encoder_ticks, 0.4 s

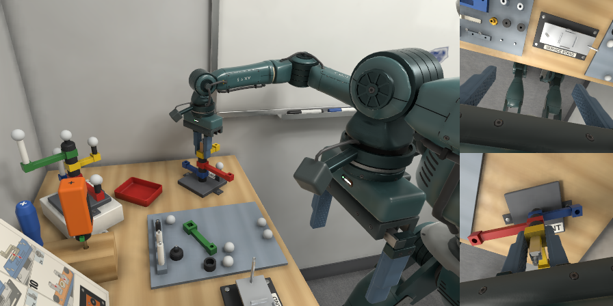R joints 111 71 -115 80 -82 86 -26, 463 -496 112, -1 1 -100, 55 -84 -1, 25. L joints 117 27 -92 98 -65 97 -108, 414 78 271, 0 0 -100, 0 -100 0, 110. Torso joints 331. Base. Camera 645 306 555, -28 -84 -47, -96 29 5
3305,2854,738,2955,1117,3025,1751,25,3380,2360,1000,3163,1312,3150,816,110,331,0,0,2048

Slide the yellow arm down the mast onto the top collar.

3304,2855,738,2956,1117,3023,1758,38,3380,2360,1001,3163,1312,3150,816,110,331,0,0,2048
